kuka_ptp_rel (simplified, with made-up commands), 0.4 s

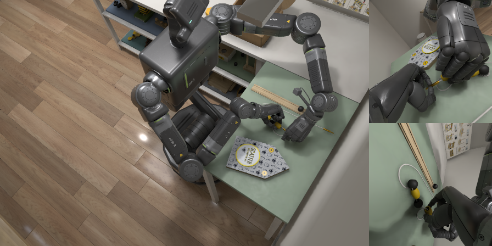R joints 54 15 -70 117 24 -71 -13, 429 91 39, 61 -3 -79, 6 100 0, 8, tips 15 29 124, 16 62 126, 7 44 68, -10 41 60, -22 40 54. L joints 91 33 -100 78 127 -62 -58, 487 87 19, -19 1 -98, 6 100 0, 0, tips 17 -36 106, 19 -54 107, 7 -44 64, -10 -41 58, -21 -41 52. Torso joints 231. Base. Camera 674 -471 1283, -40 23 -89, 73 66 -16

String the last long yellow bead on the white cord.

R: PTP_REL {A1 -1.00, A2 0.42, A3 -0.56, A4 -1.08, A5 -0.94, A6 1.83, A7 -0.37}
R: GRIP(0.0)
L: PTP_REL {A1 -1.69, A2 -5.02, A3 3.10, A4 -11.00, A5 -2.66, A6 0.46, A7 -7.22}
L: GRIP(0.4)
L: SET_thumb({thumb_x -0.2, thumb_y -1.0, thumb_z -0.5})
L: SET_ring({ring_x -0.9, ring_y -1.4, ring_z -1.4})
L: SET_little({little_x -0.6, little_y -1.6, little_z -1.4})
